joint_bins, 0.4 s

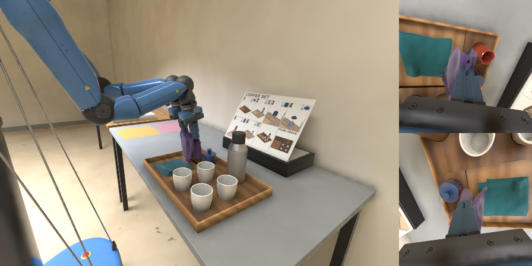R joints -6 17 91 -2 -94 -85, 587 -170 974, 24 0 -97, -97 -1 -24, 2. L joints -32 30 71 -7 -89 -58, 586 -69 974, 24 -1 -97, 97 0 24, 2. Torso joints 798. Base. Camera 168 -848 1233, 52 80 -30, 84 -54 2

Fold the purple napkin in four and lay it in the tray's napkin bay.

127 116 129 127 143 129 0 124 117 130 125 140 133 12 128 128 128 128
